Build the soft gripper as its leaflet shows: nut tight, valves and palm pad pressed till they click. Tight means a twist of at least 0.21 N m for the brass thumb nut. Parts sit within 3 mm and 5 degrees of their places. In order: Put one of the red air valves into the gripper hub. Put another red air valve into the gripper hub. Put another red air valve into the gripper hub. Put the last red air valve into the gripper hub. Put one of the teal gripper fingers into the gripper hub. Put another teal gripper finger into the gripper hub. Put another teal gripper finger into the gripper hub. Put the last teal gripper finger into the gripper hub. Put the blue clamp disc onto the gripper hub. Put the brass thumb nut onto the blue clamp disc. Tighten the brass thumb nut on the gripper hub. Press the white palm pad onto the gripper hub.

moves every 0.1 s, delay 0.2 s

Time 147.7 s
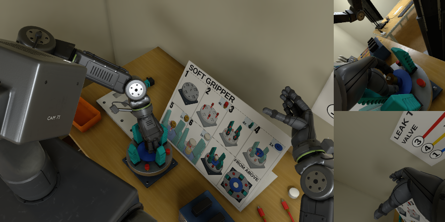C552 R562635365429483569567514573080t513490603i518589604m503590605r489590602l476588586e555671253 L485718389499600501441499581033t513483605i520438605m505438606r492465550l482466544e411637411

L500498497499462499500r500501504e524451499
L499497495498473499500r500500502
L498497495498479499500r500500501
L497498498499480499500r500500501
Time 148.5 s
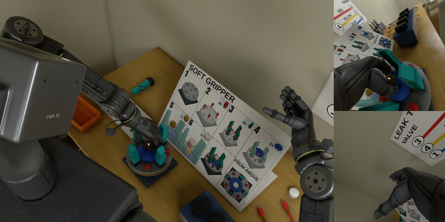C552 R562635365429483569567514573080t513490603i518589604m503590605r489590602l476588586e555670253 L485718388499600499402499521033t512484605i520438605m505438606r492466555l482468550e404631412

L500500500501451500500
L500499501501440499500e495549488
L499498502501439498500
L499497501501455498500
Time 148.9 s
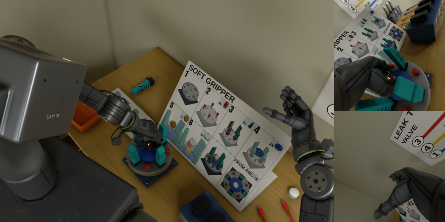C552 R562636365429483569567515573080t513490603i518589604m503590605r489590602l476588586e555670253 L485718388498600499401498483033t512484605i520438605m505438606r492466556l482468550e397643409

L500498500501474498500
hold
hold
hold
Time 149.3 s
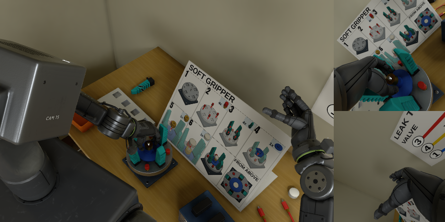C552 R562636365429483569567514573080t513490603i518589604m503590605r489590602l476588586e555670253 L485717389500600499420500440033t512484605i520438605m505438606r492466556l482468550e399654406

hold
L498500499501501501500t500496500i499503500m500504500
L498500499501503501500t500494500i499509500m500506500
L499499499501507501500i500510500
L499499499500513500500t500495500i500505500m500506500
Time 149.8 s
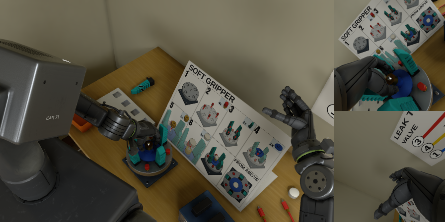C552 R562635365429483569567514573080t513490603i518589604m503590605r489590602l476588586e555670253 L485718388500600500421500439032t512483605i520438605m505438606r492466556l482468550e399655406

L499500499500530500500t500498499i500501499m500501499e490480506
L498500499499548500500t501490497i499504498m500504498r500500499
L497500499499561501500t501484495i499507498m500506497r500500497l501500498
L498499498498565500500t501483495i499509498m500508497e519439514
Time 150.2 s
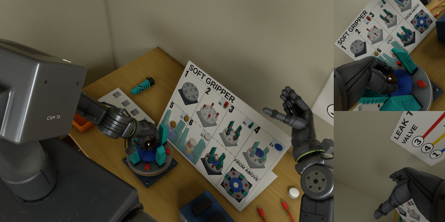C552 R562636365429483569567515573080t513490603i518589604m503590605r489590602l476588586e555670253 L485718388499600500413499450023t513479605i520444606m505444606r492466556l482468550e398652407

L499499499498556499500t502483495i499510497m500510496
L499498500499544498500t503482495i498511497m500512496r500500498l501500498
Re501500502 L499498503500533498500i499508498r500500498e539452503
L500498503501528499500t504482494r500500498l500500498
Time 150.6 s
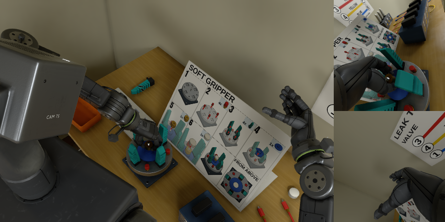C552 R562636366429483569567515573080t513490603i518589604m503590605r489590602l476588586e555670253 L484718387498600500401498515019t511476604i520446605m505443605r492466553l483468548e401636411

L500498502501529499500r500500498l500500498
L500499501500540500500
L499499501499553500500t499482493i498509497r500500498l500499498
L499499500498564500500e520535496
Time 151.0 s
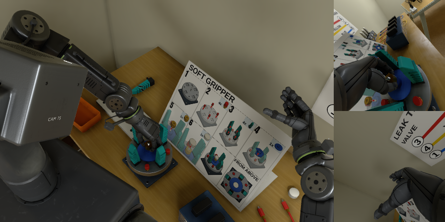C552 R562635365429482569567514573080t513490603i518589604m503590605r489590602l476588586e555670252 L485718388499600501412498547019t515476604i521446605m505444605r492467551l483468545e409627412

L499498500498569499500
L499498499498570500500t498483494r499499499l500499499e549513493
L499498499498567500500
L500498499499549500500e543501492
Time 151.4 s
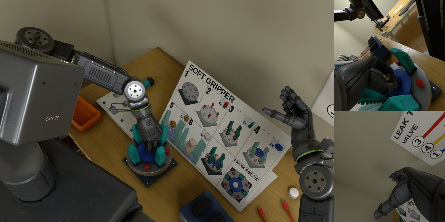C552 R562636365429483569567514573080t513490603i518589604m503590605r489590602l476588586e555670253 L485718389499600502455498589018t515475604i520445605m505444605r492467549l482467544e412639411

L499498499499529501500
L499498498t497482494m500510496r500499499l500499500
hold
hold
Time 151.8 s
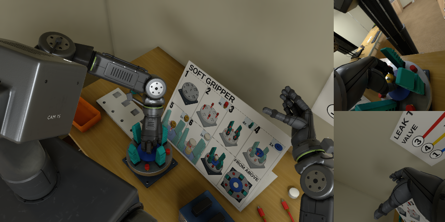C552 R562636366429483569567515573080t513490603i518589604m503590605r489590602l476588586e555670253 L485718389500600500512500599019t515476604i520445605m505444605r491466548l482466543e425640409

hold
L499498498500497500500t498486496i499506498m500507497r500499500
L500498498500494500500t499495499i500502499m500502499
L500498498500486500500t500501500i500499500m500499500r500501500
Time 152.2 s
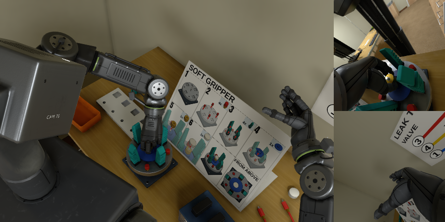C552 R562635366429483569567515573080t513490603i518589604m503590605r489590602l476588586e555670252 L484718389499600500516500599019t514476604i520446605m505444605r491465547l482465543e426640409

L499498499501478500500t500501500i500498500m500499500r500501500
L499499499501463500500t500501500i500498500m500498500e471496506
L498500499501450500500t500501500i500497500m500497500
L498500500500440500500t500504500i500495500m500495500r500500501l500501501e457490506
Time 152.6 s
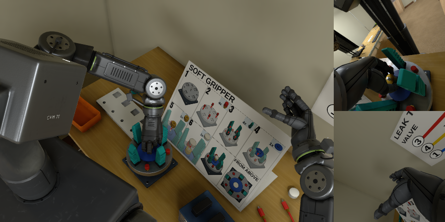C552 R562636365429483569567514573080t513490603i518589604m503590605r489590602l476588586e555670252 L485718388499600500504500600023t514479604i520445605m505443605r492465548l482465543e423640409

L498499500500436499500t499504500l500500502
L498498499499440499500i499497500r500501505l500501504e470475504
L498499499500445498500r500501504l500501502
L499499499500452498500i500499500l501502503
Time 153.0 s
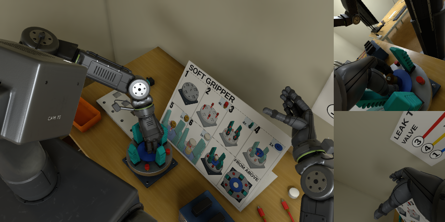C552 R562635365429483569567514573080t513490603i518589604m503590605r489590602l476588586e555670252 L485718389498600502449498586030t514482605i521440605m505439605r492465548l482465544e412637411

L499498499500462498500t499500500r500500502l501501503e526449498
L499497495498473499500l501501503
L499497494497480499500r500500502
L498499496498482499500r500500502l500500501
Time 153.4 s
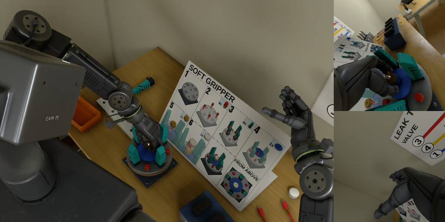C552 R562635365429483569567514573080t513490603i518589604m503590605r489590602l476588586e555670253 L485718389499600503411498545033t513484605i520438605m505438605r492466553l482467548e412624412

L497499501500482499500
L497499502501482499500
L499499501501482500500
L500500500501477500500
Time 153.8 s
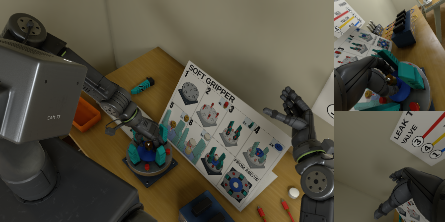C552 R562636365429483569567515573080t513490603i518589604m503590605r489590602l476588586e555670253 L485718388499600500403499526033t513484605i520438605m505438605r492466555l482467550e405630412

L500500500501464500500
L499500500501450499500e487546489
L499499501501439499500
L499498501501441498500
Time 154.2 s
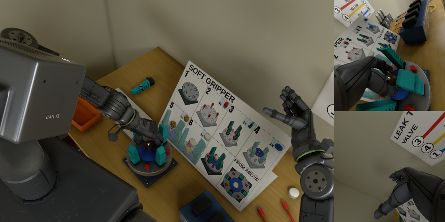C552 R562636365429483569567515573080t513490603i518589604m503590605r489590602l476588586e555670253 L485718388498600500400498502033t512484605i520438605m505438605r492466555l482467550e398640410

L500497501501458498500
hold
hold
hold
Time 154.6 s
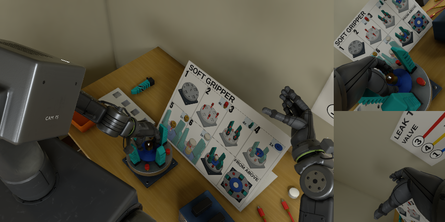C552 R562635365429483569567514573080t513490603i518589604m503590605r489590602l476588586e555670253 L484718388499600499417499445033t512484605i520438605m505438605r492466555l482467550e399653407

hold
hold
L499500499501501500500t500495500i500504500m501504500
L499500499500503500500i500509500m501510500
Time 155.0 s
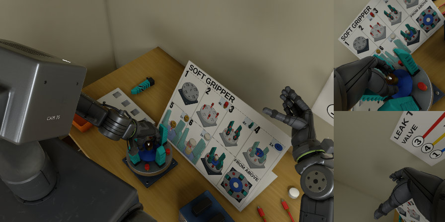C552 R562635365429483569567514573080t513490603i518589604m503590605r489590602l476588586e555670253 L485718389500600500421500439033t512484605i520438605m505438605r492466555l482467550e399654406

L499500499500507500500t500495500i500507500m500505500
L499500499500514500500t500495500m500505500
L498500499500530500500t500497499m500502499e490481505
L498500498500548500500t501489497i499505499m500506498r500500499l500500499
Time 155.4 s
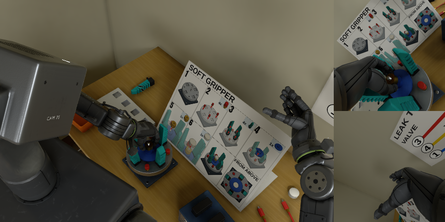C552 R562636365429483569567515573080t513490603i518589604m503590605r489590602l476588586e555670253 L485718388499600500418500442023t513480605i521444605m505444606r492466555l482467550e399654406

L498500498499561500500t501482494i498509497m499509496r500500497l500500498e500451513
L498500497499565500500t502481494i498510497m499510496l501500498
L499499498498555499500i498511497m500511496l501500498
L499498499499542498500i499510497r500500498l501499498
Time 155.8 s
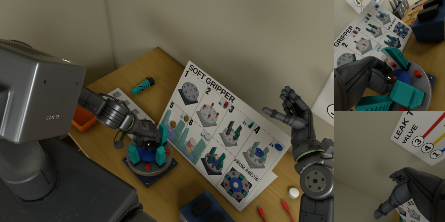C552 R562636365429483569567514573080t513490603i518589604m503590605r489590602l476588586e555670253 L485718388498600501401498489020t512477604i520444605m505444605r492466553l482467548e397646408

L499498502500531499500i499508498m500512496r500500498e547444502
L499498503501525499500i499506498m500511496r500500498l500500498e527475500
L499499502501524500500e506502500
L499499501501530500500t501484495m500510497r500500498l500500498
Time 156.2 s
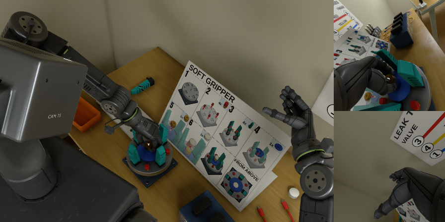C552 R562636366429483569567515573080t513490603i518589604m503590605r489590602l476588586e555670252 L485718388499600499407500537019t512477604i520447605m505444605r492466551l483467546e408627412

L499499500500544500500t499482494i499508497m500510496r500500498
L498499501499557500500r500499498e507541497
L499499500498566500500l500499499
L499498500498569500500e541521494
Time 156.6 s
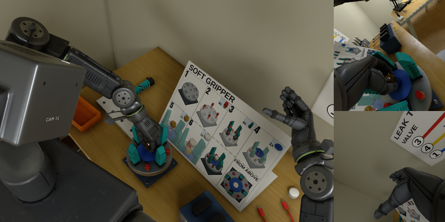C552 R562635365429483569567514573080t513490603i518589604m503590605r489590602l476588586e555670252 L485718388499600502425498566019t514477604i520446605m505445605r492466549l482467544e408631412

L500499499498570500500e553509492
L500498499499561500500t498483494m500511496r499499499l500499499
L500498499499541500500
hold
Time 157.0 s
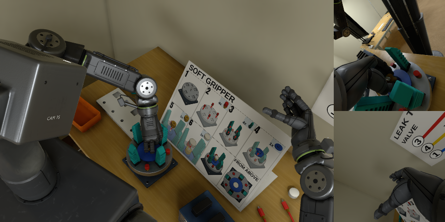C552 R562636365429483569567515573080t513490603i518589604m503590605r489590602l476588586e555670253 L485718389500600501489499599019t514476604i520446605m505444605r492466548l482466543e418639410

hold
L499498498501503500500
hold
hold
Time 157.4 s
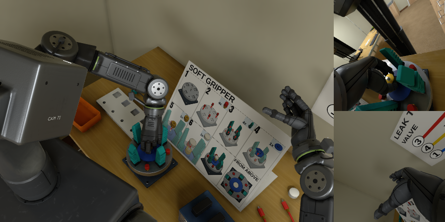C552 R562635365429483569567514573080t513490603i518589604m503590605r489590602l476588586e555670252 L485718389500600499515500599019t514477604i520446605m505445605r491465547l482465543e426640409

hold
L499499499501497500500t498490497i499504499m500505498
L499499499500493500500t500499500i500501500m500501500
L499499499500486500500t500501500i500499500m500499500
L499499499500477500500t500501500i500498500m500498500e485498503
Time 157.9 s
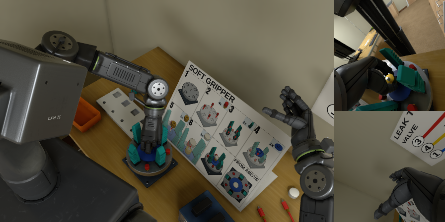C552 R562636365429483569567515573080t513490603i518589604m503590605r489590602l476588586e555670252 L485718389500600500516500599019t514477604i520446604m505445605r491465547l482465543e426639409

L499499500501463500500t500501500i500497500m500498500
L499499499501450500500t500502500i500497500m500497500e464492506
L498500500500440500500t500504500i500495500m500495500r500501502l500501501
L498499500500436499500t499503500r500501505l500502504e462483505
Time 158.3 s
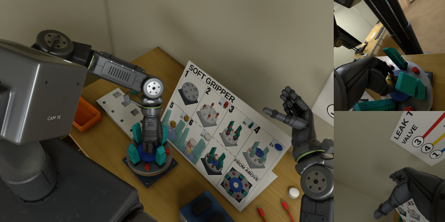C552 R562635365429483569567515573080t513490603i518589604m503590605r489590602l476588586e555670252 L485718388500600500494500600024t514480604i520444605m505443605r491465547l482465543e422639410

L498499499499440499500l500501504
L498498499500446499500
L499499499500453498500i500499501r500500502e508457501
L500499499500463498500l500500501e524454498
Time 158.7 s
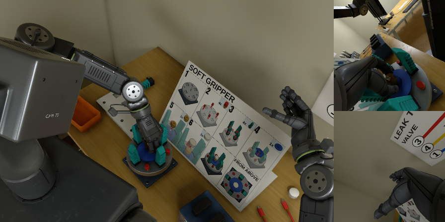C552 R562635365429483569567514573080t513490603i518589604m503590605r489590602l476588586e555670252 L485718389499600501435498576032t513483604i520439605m505438605r491466551l482467546e410634411

L500498495498473498500r500500502l500500501
L499497495497480499500l500500501
L498497497498482499500r500500502l501500501
L497499501500482499500l501500501
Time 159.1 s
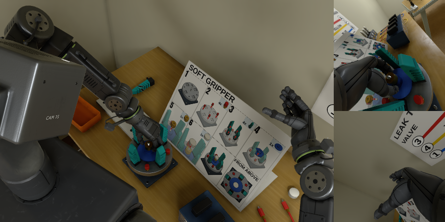C552 R562636365429483569567515573080t513490603i518589604m503590605r489590602l476588586e555670253 L485718389500600502408499540033t513483604i520438606m505438605r491466553l481466548e413622411

L497499502501483499500
L498500501501483500500l500500501
L499500500501481500500
L500500499500468500500
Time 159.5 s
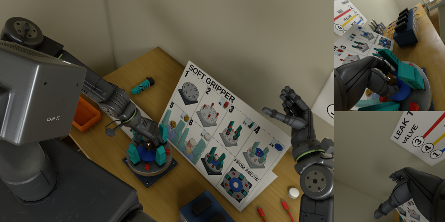C552 R562635365429483569567514573080t513490603i518589604m503590605r489590602l476588586e555670253 L485718388500600500402500522033t513484604i520438606m505438605r491466555l482466549e403632411

L500499500500453500500
L499499501501441499500e495548487
L499498501501438498500
L499498500502453498500
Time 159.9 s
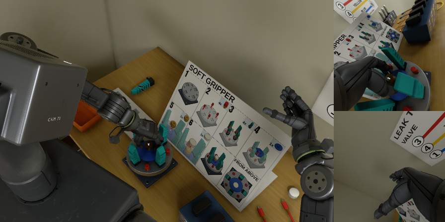C552 R562636365429483569567515573080t513490603i518589604m503590605r489590602l476588586e555670253 L485718388498600500400498493033t513484604i520438606m505438605r491466555l482466549e397643409

L500498500501472498500
hold
hold
hold
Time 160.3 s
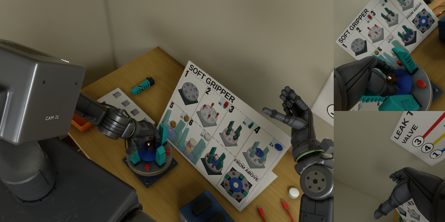C552 R562636365429483569567515573080t513490603i518589604m503590605r489590602l476588586e555670253 L485718388500600500419500441033t513484604i520438606m505438605r491466555l482466549e399654406

hold
L498500499500501500500t500497500i500504500m500503500l501501501
L499500499500503501500t500492500i500506500m500508500
L499500499500507501500t500495500i500506500m500505500
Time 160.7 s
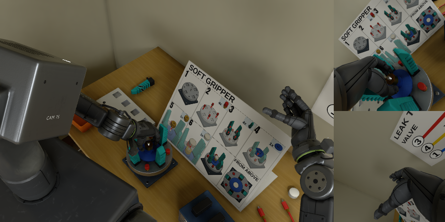C552 R562636365429483569567514573080t513490603i518589604m503590605r489590602l476588586e555670253 L485718389500600500421500439033t513484604i520438606m505438605r491466555l482466549e399655406

L499500499500514500500t500496500i500507500m500505500
L499500499500530500500t500497499i499503499m500502499e490480506
L498500499500548500500t501489497i499506498m500505498r500500498l500500498
L498500498499561500500t501481494i498509496m500508496
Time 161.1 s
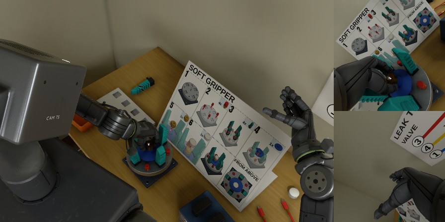C552 R562636365429483569567515573080t513490603i518589604m503590605r489590602l476588586e555670253 L485718388499600500417499444023t513479605i520444606m505443605r491466555l482467550e399654406

L498500498499566500500t502480494i499511497m500509497r500500497e521438515
L499499499499557499500t502482494m500510496l501500498
Re501499501 L498498500499544498500m500511496r500500498e547433509
Re501499501 L499498503500533499500i499507498r500500498l501499498e538454503
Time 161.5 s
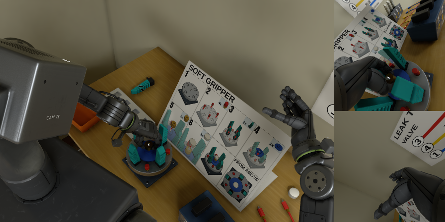C552 R562636365429483569567514573080t513490603i518589604m503590605r489590602l476588586e555670253 L485718388498600500400498498019t512476604i520445605m505443605r491466553l482467548e398642410

L500498503501528499500r500500498l500500498
L500498502501530500500t503486496i499505498m499510497r500500498l500500498
L499498501500542500500t501484495i498508497r500500498l500500498
L499498501499555500500t500482494r500499498
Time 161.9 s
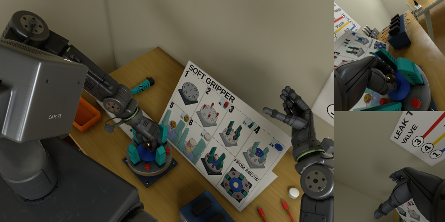C552 R562636365429483569567515573080t513490603i518589604m503590605r489590602l476588586e555670252 L485718388499600500409499541019t513476604i521446605m506443604r492466551l483467546e409626412

L499498500498565499500r500499498
L500498500498569499500t498484494i498510497m501510496l500499499e538525494
L500498499498570500500e552510493
L500498499498566500500
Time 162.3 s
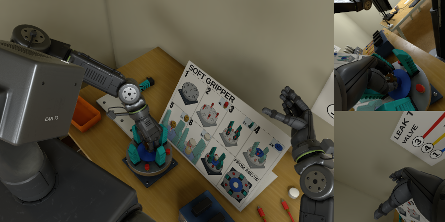C552 R562635365429483569567514573080t513490603i518589604m503590605r489590602l476588586e555670252 L484718389499600502441498581018t516475604i520445605m504444605r492466549l482467544e409638411

L499498499499547501500
L499498499499527501500t497483494i499509497r500499499l500499499
hold
hold
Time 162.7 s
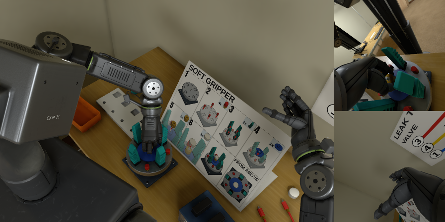C552 R562636365429483569567515573080t513490603i518589604m503590605r489590602l476588586e555670252 L485718389500600500506500600019t515476604i520446605m505444605r492465548l482466543e423641409

L499498498
hold
Lt498487497i499505499m500507498
L500498498500497500500t499496499i500501499m500502499
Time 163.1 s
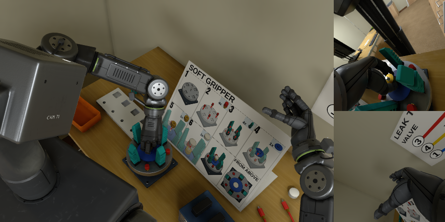C552 R562635365429483569567514573080t513490603i518589604m503590605r489590602l476588586e555670252 L484718389500600500516500599019t514476604i520446605m505444605r492465547l482465543e426641409

L500498498500493500500t500501500i500499500m500499500
L499499499500485500500i500498500m500498500e490497503
L499499499500476500500t499501500i500498500m500498500
L498499500501461500500t499501500i500497500m500497500
L498499499501449500500t499504500i500495500m500496500r500500501l500500501
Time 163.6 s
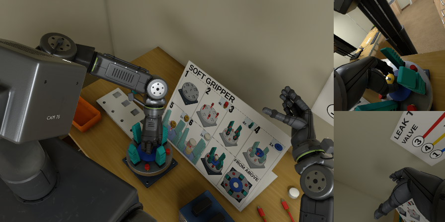C552 R562635365429483569567514573080t513490603i518589604m503590605r489590602l476588586e555670252 L485718388500600500510500600023t515479604i520445605m506443605r492465547l482465543e425641409

L498499500500439500500r500501503l500501503e458488506
L498499499500437499500t499503500i500497500l501503504
L498499500499440499500r500501505l500501503
L499499499500446498500i500499500r500501504
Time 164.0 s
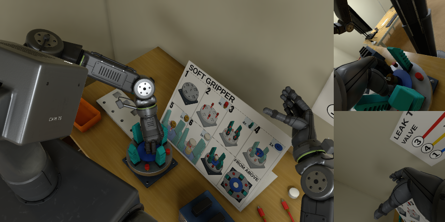C552 R562636365429483569567514573080t513490603i518589604m503590605r489590602l476588586e556670252 L485718388499600501463498593030t514482604i520440605m506439605r492465548l481465544e414639411

L500499500500453498500r500500503l500500501
L500498498500464498500r500500502l500500501e527452498
L499497495498474499500r500500502l500500501
L498497494497480499500l500500501
